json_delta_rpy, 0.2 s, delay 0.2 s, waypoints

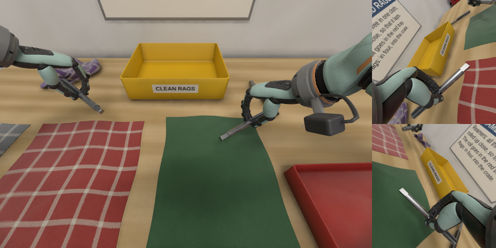R 488 -145 66, 0 0 -100, 86 50 0, 8, tips 12 26 104, 15 47 105, 4 47 104. L 549 257 93, 0 0 -100, -81 58 0, 11, tips 12 -26 104, 16 -49 105, 3 -50 104. Base. Head 0 28. Camera 286 1 296, 63 0 -77, 0 -100 0

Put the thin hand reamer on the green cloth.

{"right": {"position": {"x": -20.0, "y": 40.0, "z": -10.0}, "rotation": {"roll": 0.3, "pitch": 0.0, "yaw": -15.6}, "grip": 0.00, "thumb": {"thumb_x": 2.0, "thumb_y": 26.0, "thumb_z": -11.0}, "index": {"index_x": 1.0, "index_y": -17.2, "index_z": -7.8}, "middle": {"middle_x": -0.8, "middle_y": -6.0, "middle_z": -3.5}}, "left": {"position": {"x": -25.0, "y": -25.0, "z": 0.0}, "rotation": {"roll": -0.3, "pitch": 0.2, "yaw": 10.6}, "grip": 0.00, "thumb": {"thumb_x": 2.6, "thumb_y": -25.9, "thumb_z": -11.0}, "index": {"index_x": 0.2, "index_y": 16.8, "index_z": -7.5}, "middle": {"middle_x": 0.5, "middle_y": 6.8, "middle_z": -2.9}}, "base": {"forward": 0.0, "left": 0.1, "turn_left": 0.0}, "head": {"pan": 0.4, "tilt": 0.0}}
